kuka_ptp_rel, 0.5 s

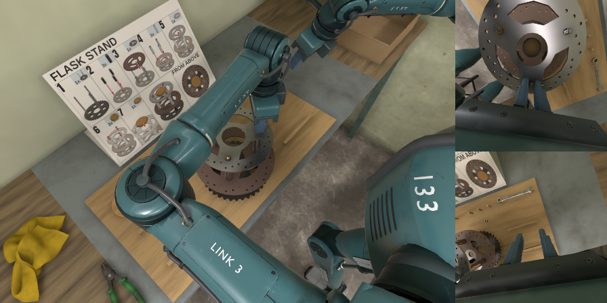R joints 74 64 -69 121 -112 88 60, 460 -272 213, 37 -3 -93, -10 -99 -1, 32. L joints 87 6 -85 89 -93 95 132, 414 -55 195, 0 0 -100, 75 -66 -1, 12. Torso joints 422. Base. Camera 185 280 724, 38 -37 -85, -74 -67 -3

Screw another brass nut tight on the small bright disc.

R: PTP_REL {A1 -0.01, A2 0.00, A3 -0.01, A4 -0.05, A5 0.00, A6 -0.03, A7 -0.04}
L: PTP_REL {A1 0.70, A2 0.07, A3 -0.84, A4 -0.17, A5 0.78, A6 -0.96, A7 -59.99}
L: GRIP(0.0)
